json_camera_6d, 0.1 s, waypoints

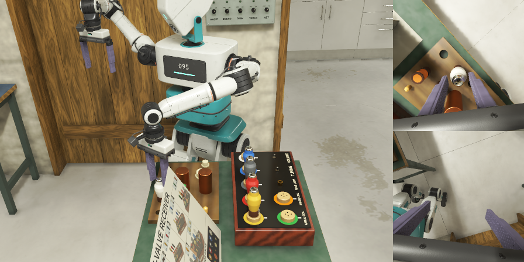R -416 -275 1684, 5 87 50, -87 -21 45, 128. L -130 169 1358, 5 87 50, -80 -27 54, 48. Base. Camera 1724, -5 -87 -50
{"right": {"position": [-0.416, -0.275, 1.684], "rotation": [-0.492, 0.452, -0.744, -0.869, -0.210, 0.447], "gripper": 0.128}, "left": {"position": [-0.130, 0.169, 1.358], "rotation": [-0.601, 0.420, -0.680, -0.798, -0.267, 0.540], "gripper": 0.048}, "base": [0.000, 0.000, 0.000]}

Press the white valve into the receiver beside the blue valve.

{"right": {"position": [-0.416, -0.276, 1.685], "rotation": [-0.492, 0.452, -0.744, -0.869, -0.210, 0.447], "gripper": 0.128}, "left": {"position": [-0.130, 0.169, 1.358], "rotation": [-0.601, 0.420, -0.680, -0.798, -0.267, 0.540], "gripper": 0.048}, "base": [0.000, 0.000, 0.000]}
